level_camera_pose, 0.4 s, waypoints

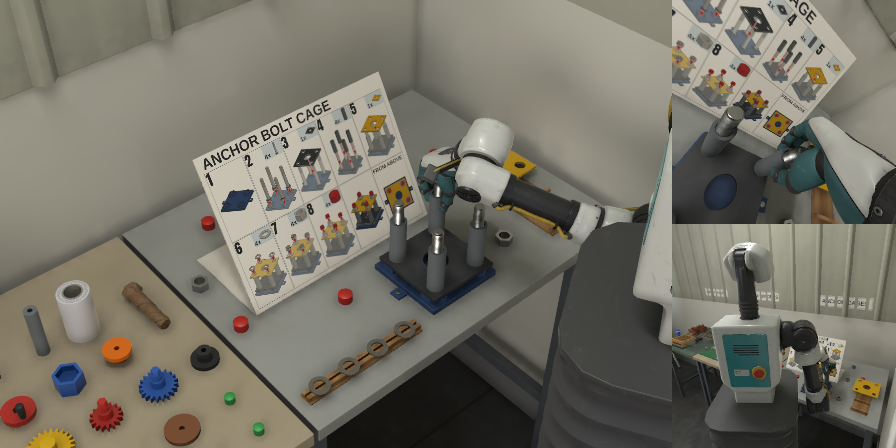R 164 1120 1340, 2 100 5, -54 -3 84, 23, tips 16 30 125, 21 68 125, 4 67 126, -10 41 66, -22 39 60. Base. Camera 1237, -1 66 75, 100 2 0
R541780585502600505446497584023t500500500i500500500m500500500r500500500l500500500 B500500500

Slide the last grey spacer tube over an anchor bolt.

R541782585502600505446497584008t499509498i500496499m500494498l501500500
